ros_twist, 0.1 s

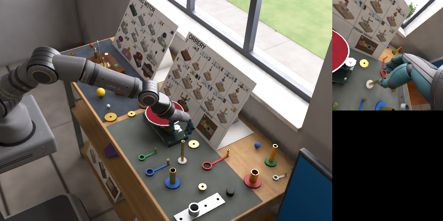R 552 -332 138, 0 1 -100, 89 -46 -1, 26, tips 13 20 105, 20 59 105, 5 59 105. Base. Camera 41 -1087 1043, 38 64 -66, 86 -52 0

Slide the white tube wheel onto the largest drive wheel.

twist: {linear: {x: 0.002, y: -0.014, z: -0.003}, angular: {x: 0.00, y: 0.00, z: 0.00}}
gripper: {position: 0.026}
thumb: {thumb_x: 0.000, thumb_y: 0.000, thumb_z: 0.000}
index: {index_x: 0.000, index_y: 0.000, index_z: 0.000}
middle: {middle_x: 0.000, middle_y: 0.000, middle_z: 0.000}
cmd_vel: {linear: {x: 0.000, y: 0.000}, angular: {z: 0.00}}
